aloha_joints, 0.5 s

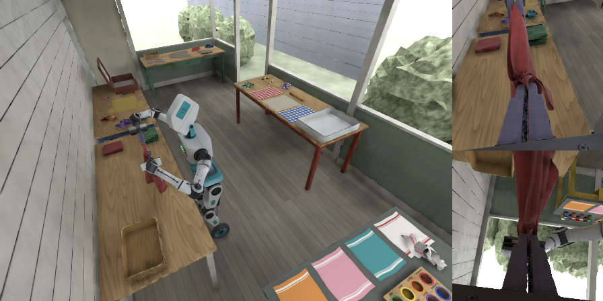R joints 119 50 -87 98 -27 59 -41, 417 -21 533, 0 91 -42, -100 0 0, 3. L joints 96 61 -65 103 142 -71 -40, 414 103 470, 1 -89 -46, -100 -1 0, 4. Torso joints 393. Base. Camera 389 1420 1506, -31 -71 -64, -90 44 -5
[1.673, 1.065, -1.132, 1.797, 2.472, -1.230, -0.703, 0.03, 2.079, 0.865, -1.516, 1.702, -0.471, 1.033, -0.711, 0.03, 0.393, 0.000, 0.000, 0.000]

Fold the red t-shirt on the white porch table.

[1.643, 1.064, -1.123, 1.823, 2.484, -1.171, -0.717, 0.00, 2.158, 0.804, -1.516, 1.608, -0.470, 1.123, -0.658, 0.04, 0.392, 0.000, 0.000, 0.000]
